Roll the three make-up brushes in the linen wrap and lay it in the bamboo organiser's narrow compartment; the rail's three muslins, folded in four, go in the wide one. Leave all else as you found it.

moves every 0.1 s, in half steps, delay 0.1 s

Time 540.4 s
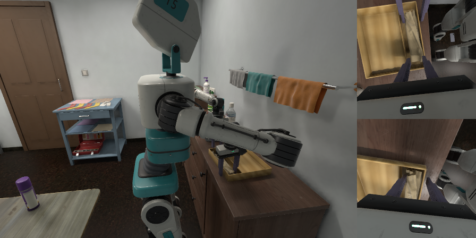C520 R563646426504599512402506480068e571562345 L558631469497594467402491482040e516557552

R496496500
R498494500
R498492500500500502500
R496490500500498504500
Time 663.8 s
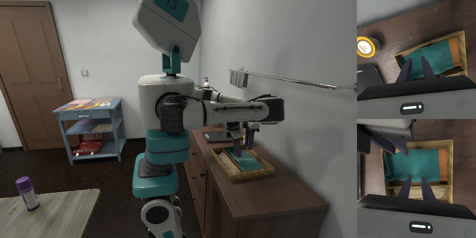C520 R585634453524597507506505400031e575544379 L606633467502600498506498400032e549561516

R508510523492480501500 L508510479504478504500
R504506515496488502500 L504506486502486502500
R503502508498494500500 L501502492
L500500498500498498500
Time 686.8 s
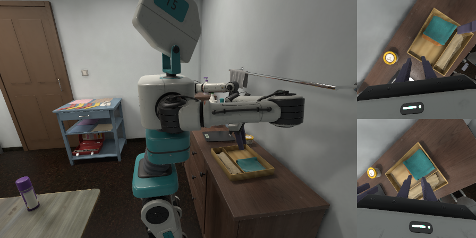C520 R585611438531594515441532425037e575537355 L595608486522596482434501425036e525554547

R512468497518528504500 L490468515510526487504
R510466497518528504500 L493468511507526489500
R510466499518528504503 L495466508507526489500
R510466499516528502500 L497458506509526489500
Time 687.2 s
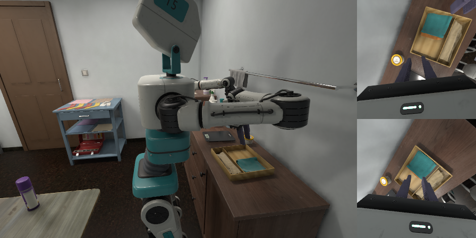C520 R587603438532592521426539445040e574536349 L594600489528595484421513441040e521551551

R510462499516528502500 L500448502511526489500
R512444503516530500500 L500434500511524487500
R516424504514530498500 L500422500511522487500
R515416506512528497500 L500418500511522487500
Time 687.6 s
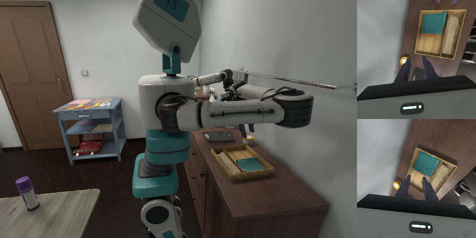C520 R590591438538589524416544468040e573532347 L593586489534593486413526458040e521545551

R515412508512526497500e493454507 L502420498511522487500
R515410510512526497500 L504420498511520489500
R515410512512526497500 L506418499511520489500
R513412513512526497500 L508420499511520489500
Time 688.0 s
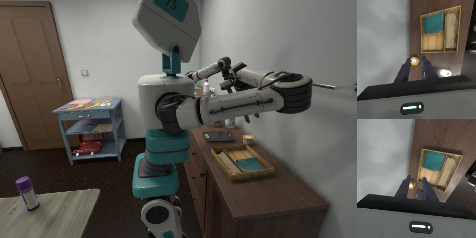C520 R593571440544586524412547491040e571522350 L594567489541590488410538476040e523538549

R512412515511524495500 L508420499511520489503
R512412517511524495500 L508420497511518487500
R510412519510524497500 L510418497510518487500
R510412519510522497500 L514420498509518489500
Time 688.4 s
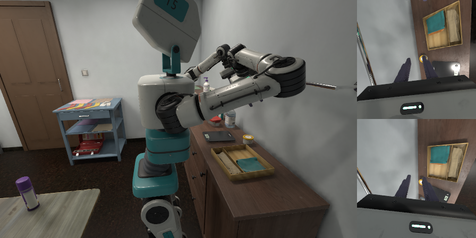C520 R596551444551583522414549511040e569512356 L596549489548587489412547493040e526531547

R510416519510520497503 L514424498509518491503
R506436515506516497500 L512442497509514493500
R505458511504510496500 L508462497505508494500e503476490
R503480506 L504480498502502496500
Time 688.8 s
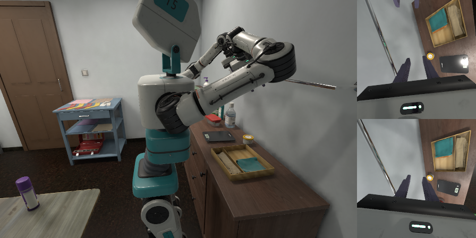C520 R597536447555581520417550525043e566505362 L599536488551585488415552505043e528524543

R502494502 L502494500
hold
hold
hold
hold
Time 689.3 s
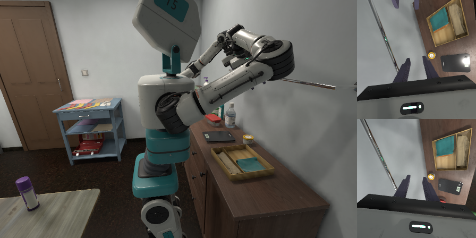C520 R597535448555581521417550525043e566505363 L599535488552585489415552505043e528524543

B500500502
B500500506
B500500513
B500500520
B500500527
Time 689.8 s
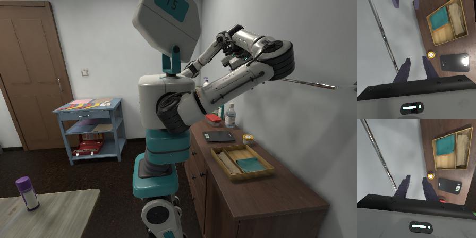C520 R597536451555581522417550522043e568505366 L597535491552585490415552503043e523524545

R500500502 B500500533
L498500502 B500500540
B500500546
R498500502 B500500551
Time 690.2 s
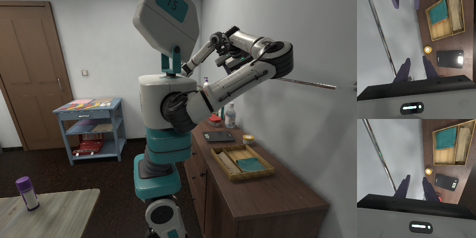C520 R593536464552581528415550513043e574505378 L589535505553585496415552493043e508524550

B500500556
B500500561
L500500502 B500500565
B500500569
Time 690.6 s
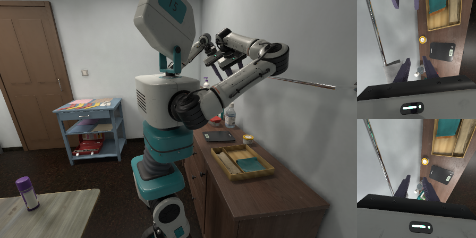C520 R584536485546581537414550497043e581505397 L572535523553585506418552478043e484524553

B500500573
B500500576
B500500578
B500500580
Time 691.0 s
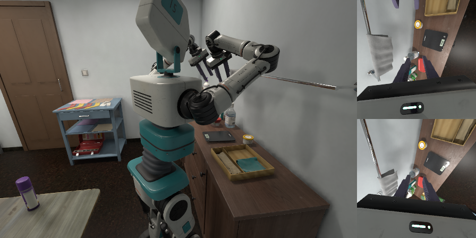C520 R567536508536581546416550478043e584505422 L547535543550585518425552460043e453524551

B500500581
L498500500 B500500582
B500500582
B500500581
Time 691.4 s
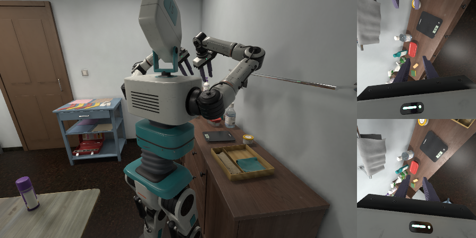C520 R542536527523581554425550457043e581505449 L514535557544585530438552442043e421524541

B500500580
B500500578
B500500576
B500500573
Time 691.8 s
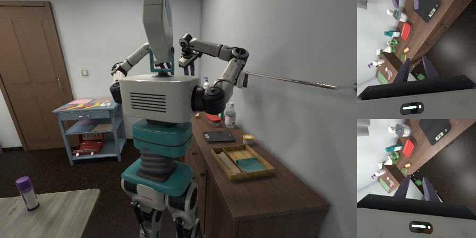C520 R515536540509581558438550440043e572505474 L480535562535585539454552429043e394524524

B500500570
L502500500 B500500566
B500500562
B500500557
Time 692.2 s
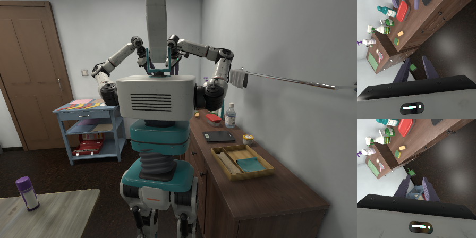C520 R489536546497581559452550428043e559505492 L451535559526585546470552420043e375524505

B500500552
B500500546
L502500500 B500500540
B500500534
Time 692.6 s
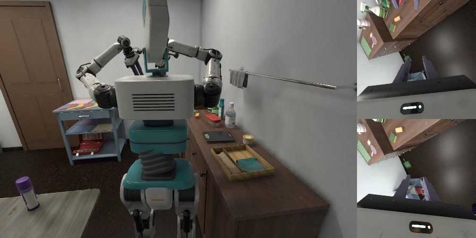C520 R470536546488581558464550422043e548505504 L430535553519585550483552417043e365524489

B500500528
R502500500 B500500521
L502500500 B500500514
B500500508
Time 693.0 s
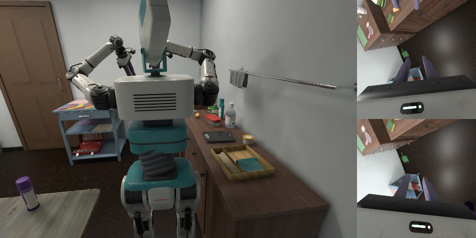C520 R460536545483581556470550419043e543505508 L420535549515585551490552415043e360524481

R502500500 B504500502
B515500500
B525500499
B525500500
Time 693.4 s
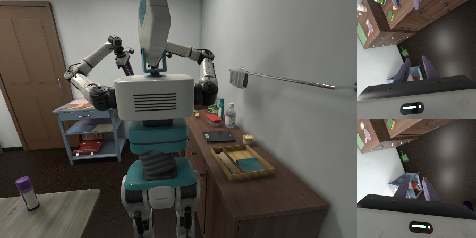C520 R459535548482581557471551419043e542505514 L419535552514585551490553416043e360524487

B515500500
hold
B499500500
B500500500
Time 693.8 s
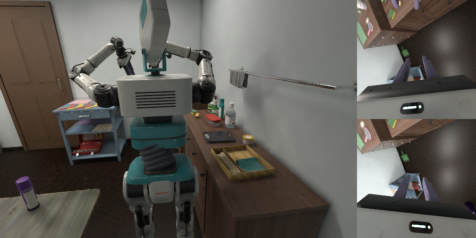C520 R459536555483581556470550419043e542505518 L418535559514585551490552415043e359524491

B503500500
B505500500
B506500500
B506500500
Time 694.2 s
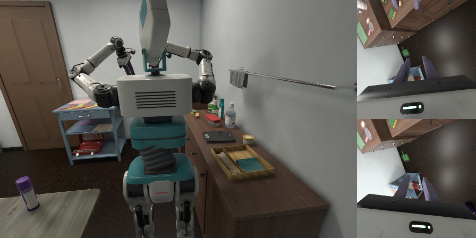C520 R458536556483581556470550419043e541505520 L418535560514585551490552415043e359524493

B507500500
B508500500
B508500500
B509500500
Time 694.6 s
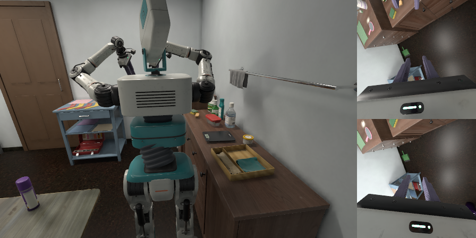C520 R458536560483581556470550419043e541505524 L418535563514585551490552415043e359524496

B509500500
B510500500
B510500500
B510500500
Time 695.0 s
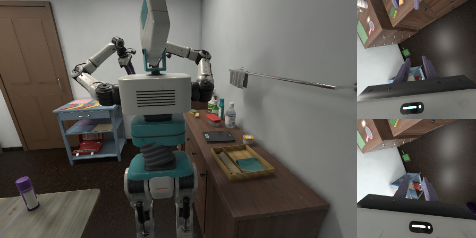C520 R458536564483581556470550419043e541505528 L417535568514585551490552415043e358524500

B510500500
B510500500
B511500500
B511500500
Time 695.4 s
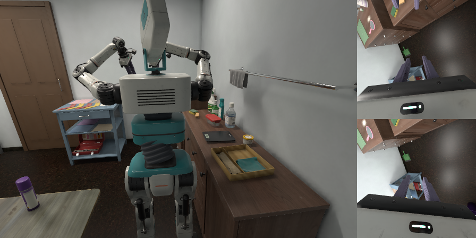C520 R457536568483581556470550419043e540505532 L417535572514585551490552415043e358524505

B510500499
B509500499
B509500500
B508500500
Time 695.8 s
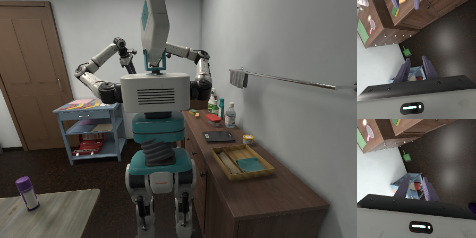C520 R457536573483581556470550419043e540505537 L417535577514585551490552415043e358524509

B508500500
B507500500
B506500500
B505500500
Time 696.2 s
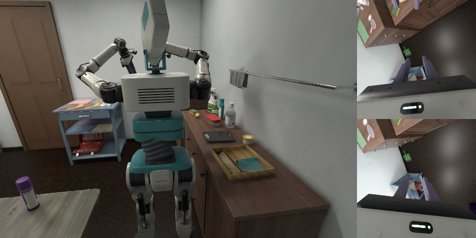C520 R457536576483581556470550419043e540505540 L416535580514585551490552415043e357524513

B505500500
B504500500
hold
B501500500
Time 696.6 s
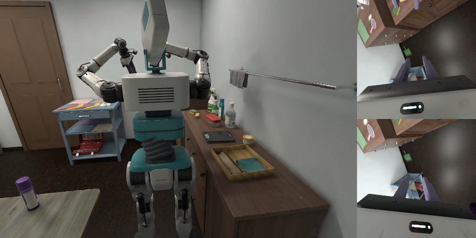C520 R457536578483581556470550419043e540505541 L416535582514585551490552415043e357524514

hold
hold
R500500502 B501500500
hold
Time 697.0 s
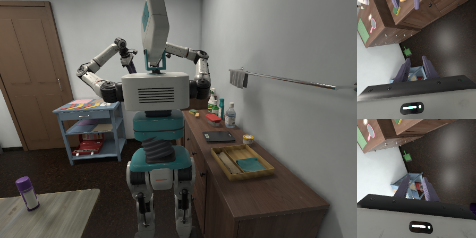C520 R457536578483581556470550419043e540505542 L416535582514585551490552415043e357524514

B502500500
hold
B502500500
B503500500
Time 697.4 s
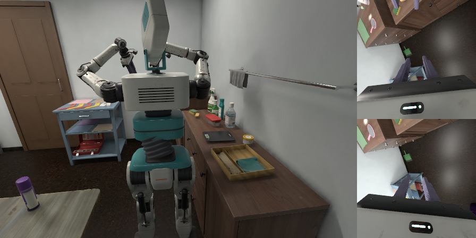C520 R457536579483581556470550419043e539505542 L416535583514585551490552415043e357524515

B504500500
B504500500
B504500500
B504500500
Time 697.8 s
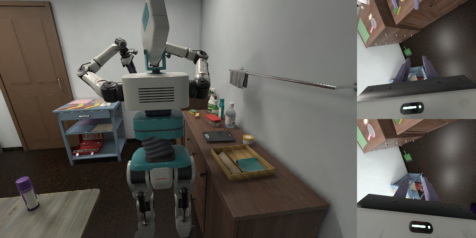C520 R456536581483581556470550419043e539505544 L416535585514585551490552415043e357524517

B504500500
B504500500
B504500500
B505500500
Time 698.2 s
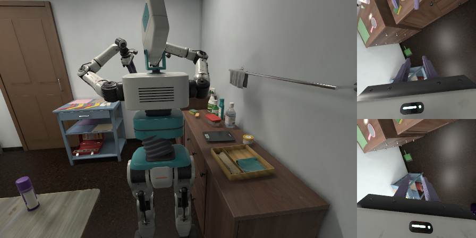C520 R456536583483581556470550419043e539505546 L416535586514585551490552415043e357524519

B505500500
B505500500
B505500500
B506500500
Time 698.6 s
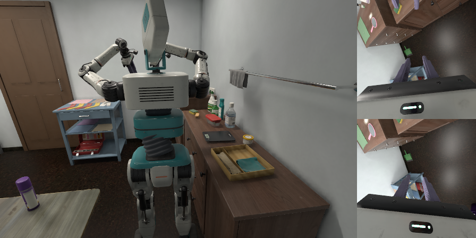C520 R456536585483581556470550419043e539505548 L416535588514585551490552415043e357524521

B506500500
B505500500
B505500500
B505500500
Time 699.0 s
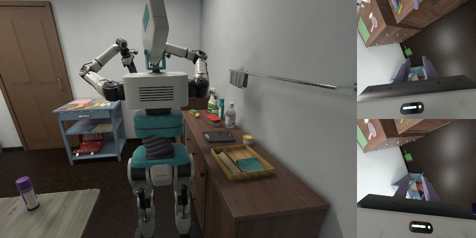C520 R456536587483581556470550419043e539505551 L415535591514585551490552415043e356524524

B505499500
B505499500
B496500500
B488500500
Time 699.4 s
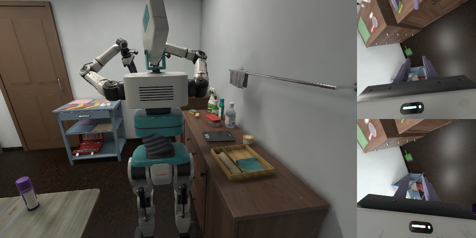C520 R456536589483581556470550419043e538505551 L415535593514585551490552415043e356524524

B488500500
hold
hold
hold
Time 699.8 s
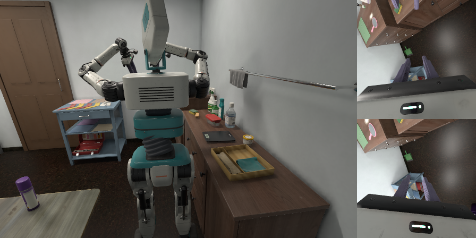C520 R456535585483581557470551419043e539505548 L416535588514585551490553416043e357524521

hold
hold
hold
hold
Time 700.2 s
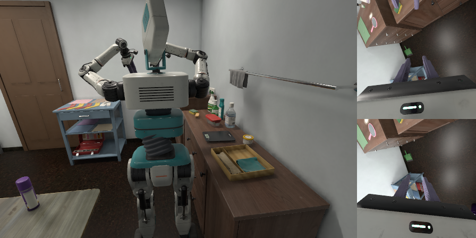C520 R456535585483581556470550419043e539505548 L416535589514585551490552415043e357524521

hold
hold
hold
hold
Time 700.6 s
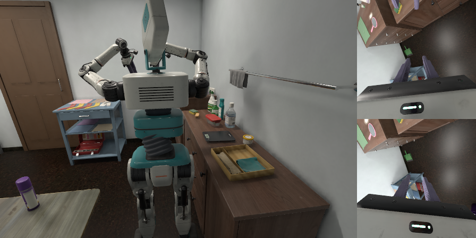C520 R456536585483581556470550419043e539505548 L416535589514585551490552415043e357524521

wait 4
B498500500
B496500500
B495500500
B496500500
B501500499
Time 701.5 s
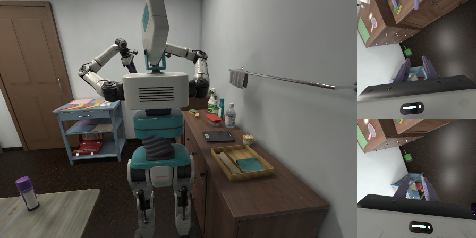C520 R456535583483581556470550419043e539505547 L416535587514585551490552415043e357524520

B503500489
B502500472
R504500500 L504500500 B500500456
B499500450
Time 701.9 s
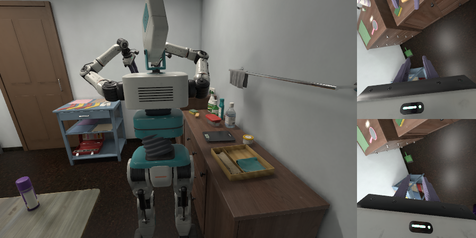C520 R463536585486581557466550421043e545505542 L423536591517585550485552416043e362524529

B499500456
B500500471
B500500489
R496500502 L496500500 B500500499
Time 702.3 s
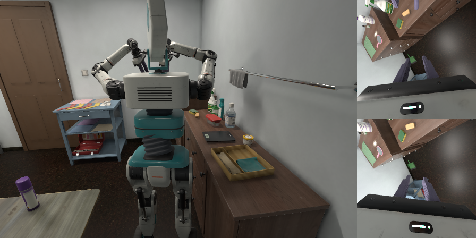C520 R478535585492581559457550425043e553505535 L439535596522585548475552418043e369524539

B500500500
B500500498
B500500496
B500500495
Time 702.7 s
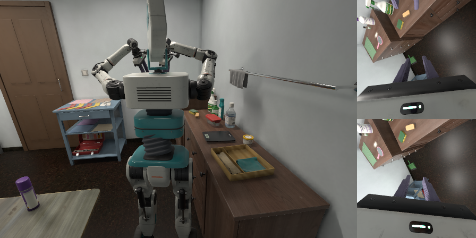C520 R478536585493581558456550425043e553505534 L439535596523585548475552418043e369524540

B500500494
B500500493
B500500492
B500500492
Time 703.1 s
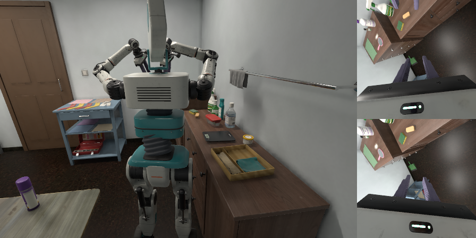C520 R480535585494581559455550426043e554505533 L441535596524585547474552419043e370524542

B500500491
B500500490
B500500489
B500500488
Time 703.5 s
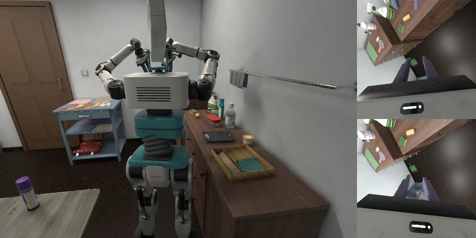C520 R484535585496581559453550428043e557505530 L445535597525585546471552420043e373524545

B500500487
B500500487
B500500486
B500500486
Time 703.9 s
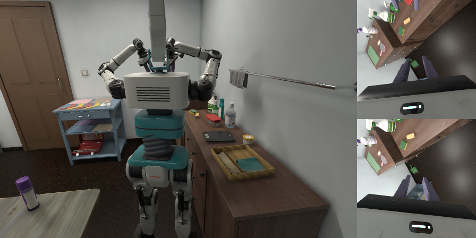C520 R489535584498581559450550429043e559505526 L451535598527585545468552421043e376524549

B500500485
B500500484
B500500484
B500500484
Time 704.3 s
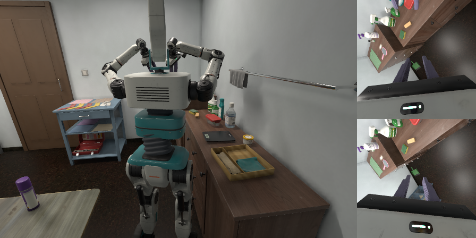C520 R494535583501581559447550432043e562505522 L457535599529585544464552423043e381524554

B500500483
B500500483
B500500483
B500500483
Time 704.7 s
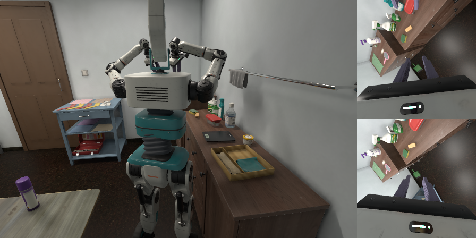C520 R501535582504581559443550435043e565505517 L464535600531585542460552425043e386524559

B500500482
B500500482
B500500483
B500500483
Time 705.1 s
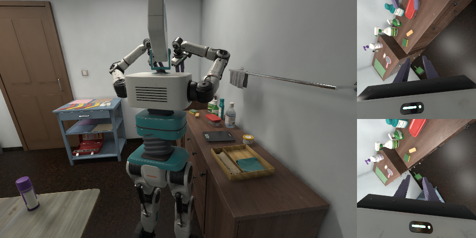C520 R507535580507581559440550438043e568505512 L472535600534585541456552427043e391524563

B500500483
B500500483
B500500507
B500500516
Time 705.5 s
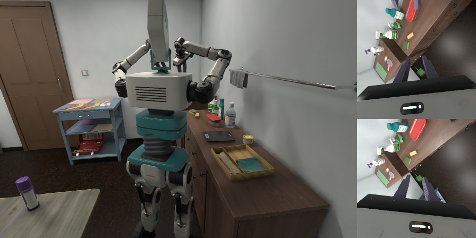C520 R510535580508581558438550439043e569505511 L475535600534585540455552428043e392524564

B500500515
hold
hold
hold
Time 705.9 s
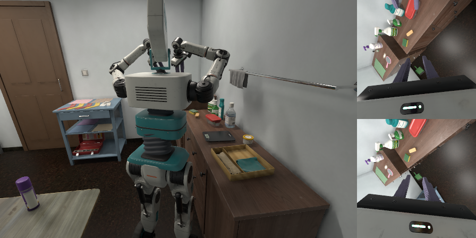C520 R506535581507581559440550437043e567505514 L470535600533585541457552426043e389524562

hold
hold
hold
hold
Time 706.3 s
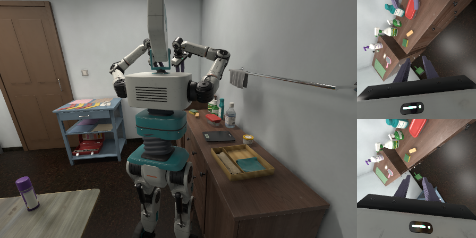C520 R506535581507581559440550438043e567505514 L471535600533585541457552427043e390524562

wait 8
B500500503
B500500507
B500500509
B500500507
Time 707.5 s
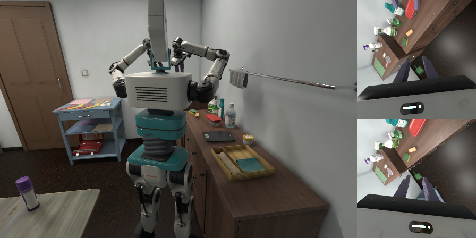C520 R504535581506581559441550436043e566505515 L468535600533585542458552426043e388524560

B498500498
B488500495
B473500497
B463500500
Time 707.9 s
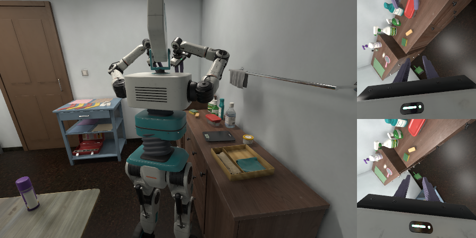C520 R504536577506581558441550437043e565505510 L468536596533585541458552426043e387524555

B463500501
B473500500
B489500498
B500500490
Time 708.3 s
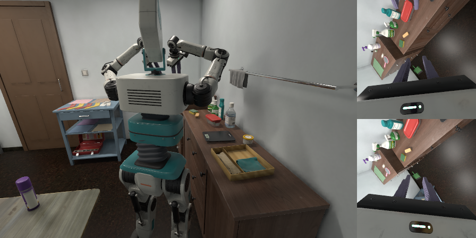C520 R499535563506580559441551437043e561505498 L464535582533585542458553426043e383524544

B503500476
B502500460
R502498496 L504498496 B500500447
B499500438
